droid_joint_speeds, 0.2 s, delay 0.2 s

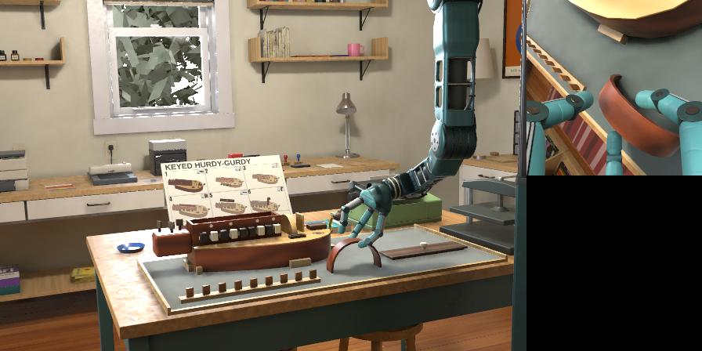R joints 60 -8 77 74 -96 66, 341 -90 100, 47 40 -78, -59 -52 -62, 54, tips 0 -35 152, 31 18 152, -31 18 152. Torso joints 833. Base. Camera -111 1448 503, 41 -90 -14, -91 -42 -3

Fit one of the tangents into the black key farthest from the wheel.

[-0.01, -0.08, 0.34, 0.03, -0.06, 0.26, 0.63, 0.000, 0.000, 0.000, 0.000, 0.000, 0.000, 0.000, 0.000, 0.000, 0.000, 0.000, 0.000, 0.00]
